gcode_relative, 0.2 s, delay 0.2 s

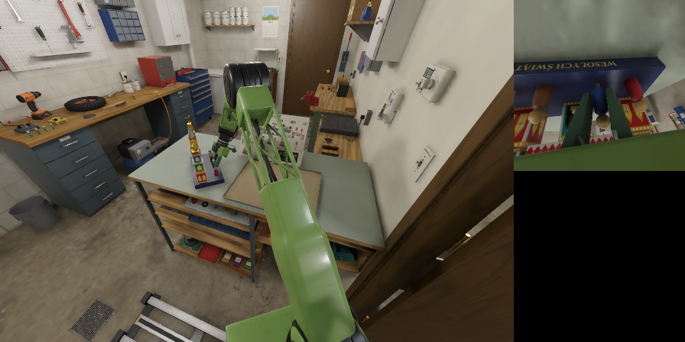R 927 200 51, -17 45 -88, -93 -36 0, 23. Base. Head -14 38. Camera 24 173 691, 77 -20 -61, -25 -97 0

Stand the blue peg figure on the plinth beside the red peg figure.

G91 G1 X0.0 Y0.2 Z-6.6 A0.0 B0.0 C0.0 S0.0
